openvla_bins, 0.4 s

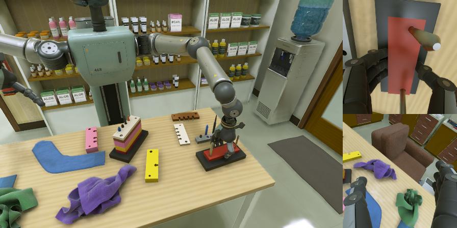R -480 -28 574, 60 77 -21, -50 16 -85, 126, tips 0 -75 145, 23 74 147, 0 74 147, -23 74 147. L 229 163 862, -1 80 60, 37 57 -74, 47, tips 0 36 145, 23 -28 146, 0 -28 146, -23 -28 146. Base. Camera 1481, 1 -81 -58

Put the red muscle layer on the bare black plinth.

128 128 128 128 128 128 255 128 128 128 128 128 128 128 128 128 128 128 128 128 131 130 128 128 128 102 128 144 131 128 118 130 128 118 130 128 118 130 128 128 128
